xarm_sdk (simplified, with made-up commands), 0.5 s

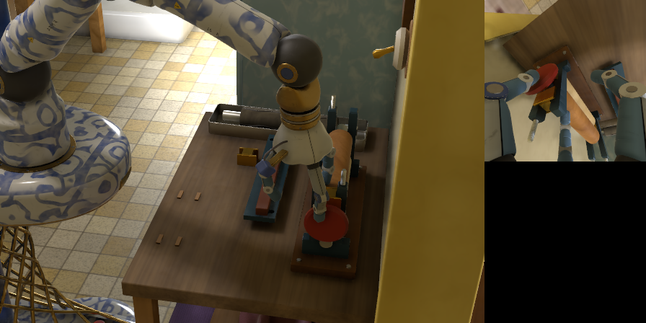R 608 -115 144, 8 11 -99, -53 85 5, 84, tips 0 -50 147, 43 25 147, -43 25 147. Base. Camera 726 -1081 840, -19 82 -55, 97 22 0
arm.set_servo_cartesian([607.5, -114.6, 144.2, 177.1, 7.4, -148.5])
arm.set_gripper_position(501)
arm.move_thumb(0.0, -50.3, 146.8)
arm.move_index(42.7, 24.8, 147.0)
arm.move_middle(-43.2, 25.0, 147.0)
base.move(0.0, 0.0, 0.0)

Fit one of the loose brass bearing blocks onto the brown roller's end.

arm.set_servo_cartesian([607.0, -104.5, 142.2, 177.2, 7.4, -148.5])
arm.set_gripper_position(504)
arm.move_thumb(0.0, -50.1, 146.8)
arm.move_index(42.7, 24.9, 146.9)
arm.move_middle(-43.1, 24.7, 147.0)
